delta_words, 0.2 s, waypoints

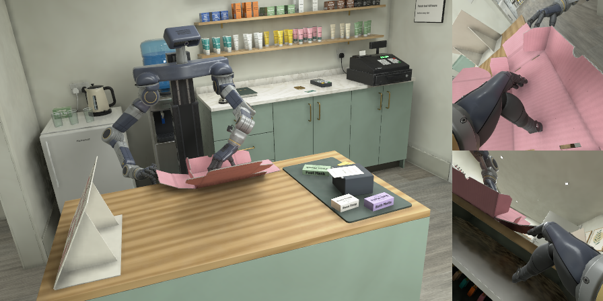R -358 719 1529, 59 50 -64, 34 -86 -37, 96, tips 15 -12 123, 21 101 126, 4 107 125, -13 107 121, -28 103 103. L -72 679 1510, -2 100 -3, 91 3 42, 96, tips 15 11 122, 21 -104 125, 4 -104 125, -13 -105 122, -28 -103 103. Base. Camera 1555, -3 35 93, 100 8 0

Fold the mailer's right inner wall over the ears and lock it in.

R right 7 up 23 near 1 tipaway 1 ccw 3 tipleft 1t500503501i500503499m501497500r500496501l499499501 L right 1 down 12 away 1 tipaway 0 close 11t497494501i500500500m500503501r500500499l500500500 B500500500
